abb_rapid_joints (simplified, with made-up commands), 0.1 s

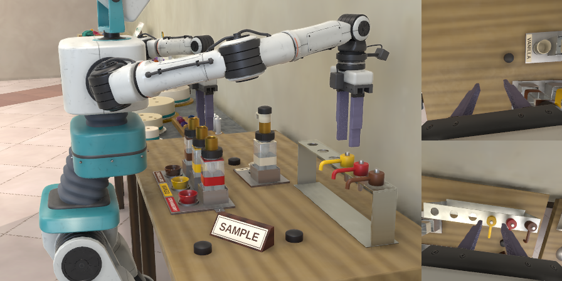R joints 105 36 -98 56 -80 98 -159, 588 -323 1018, -1 0 -100, -1 -100 0, 55. L joints 93 64 -86 124 94 -95 -112, 370 259 943, 1 0 -100, 12 -99 0, 69. Torso joints 341. Base. Camera -24 -1520 1364, 22 94 -25, 97 -23 -3
T_ROB_R: MoveAbsJ [105.2,35.9,-97.6,56.0,-80.2,98.4,-159.3], v10, fine, tool0;
T_ROB_R: g_MoveTo 54.9;
T_ROB_L: MoveAbsJ [92.7,63.5,-85.7,124.1,94.4,-94.9,-112.3], v10, fine, tool0;
T_ROB_L: g_MoveTo 68.7;
Set_torso [341.3];
Set_base [0.0,0.0,0.0];

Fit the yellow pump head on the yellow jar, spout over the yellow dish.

T_ROB_R: MoveAbsJ [105.3,36.3,-97.7,57.1,-80.5,97.8,-158.7], v50, fine, tool0;
Set_base [-0.1,0.0,0.0];
